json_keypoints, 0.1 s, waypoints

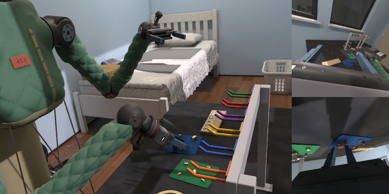R 708 49 24, 57 49 -65, -65 76 0, 29. L 565 395 316, 82 -56 -11, -56 -83 5, 110. Camera 988 -684 504, -44 82 -36, 89 43 -11
{"right": {"points": [638.9, -10.1, 102.4, 723.6, 30.6, 24.0, 691.6, 67.7, 23.9]}, "left": {"points": [466.7, 462.5, 329.0, 528.4, 341.1, 319.8, 601.5, 448.4, 312.8]}}

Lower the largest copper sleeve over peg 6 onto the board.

{"right": {"points": [639.1, -8.9, 98.3, 723.9, 31.9, 19.9, 691.8, 68.9, 19.8]}, "left": {"points": [466.5, 461.8, 329.8, 528.2, 340.4, 320.5, 601.3, 447.7, 313.7]}}
